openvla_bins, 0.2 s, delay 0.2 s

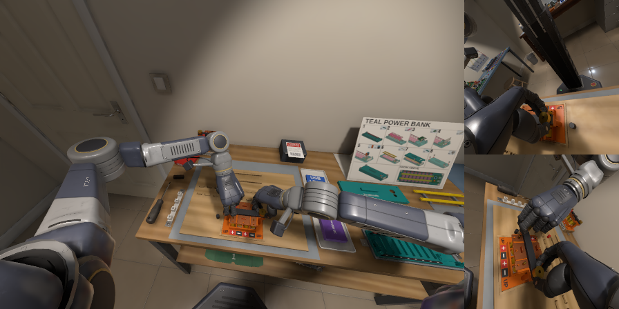R 107 198 537, 1 72 69, -66 -52 55, 17, tips 15 31 124, 24 64 125, 6 62 124, -10 43 56, -22 42 51. L -20 187 549, 1 72 69, -37 -64 67, 17, tips 15 -31 124, 23 -63 125, 5 -63 125, -10 -43 56, -22 -42 51. Base. Camera 1462, 0 -72 -69

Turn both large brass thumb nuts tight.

128 128 128 129 180 179 6 128 129 127 128 128 128 128 127 128 128 129 127 128 128 128 128 128 128 128 185 181 5 128 129 128 129 127 128 127 127 129 128 128 128 128 128 128 128 128 128
